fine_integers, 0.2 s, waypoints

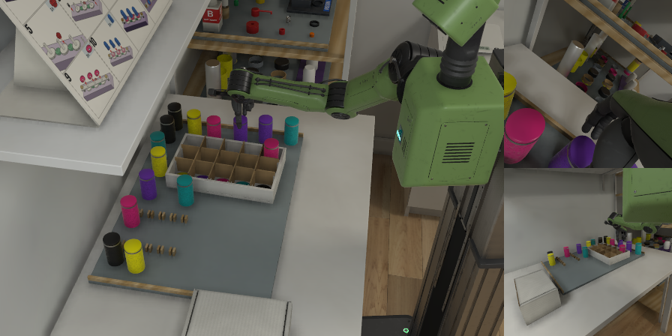R 459 -545 100, 0 0 -100, -15 -99 0, 50, tips 15 14 125, 24 79 126, 6 78 125, -10 40 66. Base. Camera 496 1047 1293, -3 -75 -66, -100 4 0
45878,-54535,10035,31316,-2432,-43,4953,1476,1386,12468,2393,7885,12588,602,7794,12528,-993,4041,6600,0,0,0

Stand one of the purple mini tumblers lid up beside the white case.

45793,-54447,9213,31360,-2353,19,4096,1476,1786,12468,2393,7285,12588,602,7294,12528,-992,4010,6556,1,0,-1
